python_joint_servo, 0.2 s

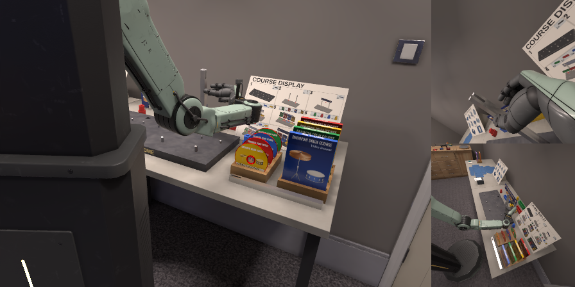R joints 42 26 59 93 -65 -7, 709 -224 218, 50 87 0, 87 -50 1, 34, tips 19 27 148, 30 80 150, 8 80 149, -14 50 71. Torso joints 689. Base. Camera -421 -214 485, 91 -3 -41, -1 -100 4
arm.servo_j([0.725, 0.449, 1.030, 1.623, -1.134, -0.115])
arm.gripper.move(0.034)
arm.move_thumb(0.019, 0.027, 0.148)
arm.move_index(0.030, 0.080, 0.150)
arm.move_middle(0.008, 0.080, 0.149)
arm.move_ring(-0.014, 0.050, 0.071)
torso.move(0.689)
base.move(0.000, 0.000, 0.000)

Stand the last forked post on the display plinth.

arm.servo_j([0.764, 0.428, 1.107, 1.530, -1.155, -0.097])
arm.gripper.move(0.038)
arm.move_index(0.030, 0.083, 0.150)
arm.move_middle(0.008, 0.084, 0.150)
arm.move_ring(-0.014, 0.049, 0.078)
